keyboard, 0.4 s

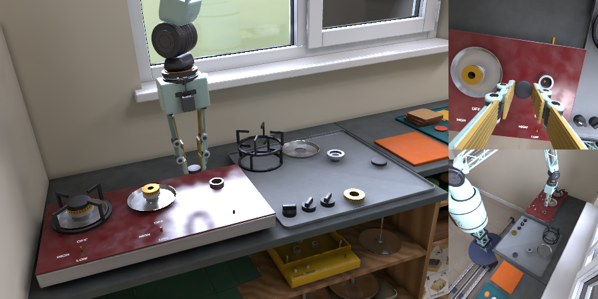R -124 492 970, 2 100 0, 95 -2 30, 37. Base. Camera 1409, -3 43 90, 100 7 0

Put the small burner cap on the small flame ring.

> a89 r2 s22 x5
